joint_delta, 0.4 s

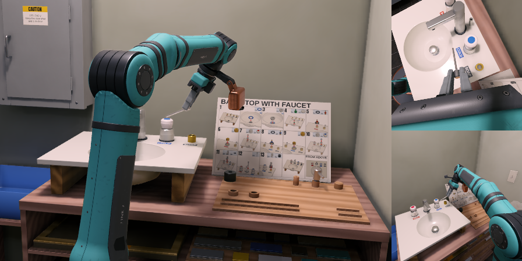R joints 27 6 83 29 95 84, 684 -197 1084, 16 46 -87, 94 -33 0, 14. Base. Camera -841 -192 1328, 98 -2 -21, -2 -100 3

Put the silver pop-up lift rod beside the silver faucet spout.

R403552368315540585493 B500500500
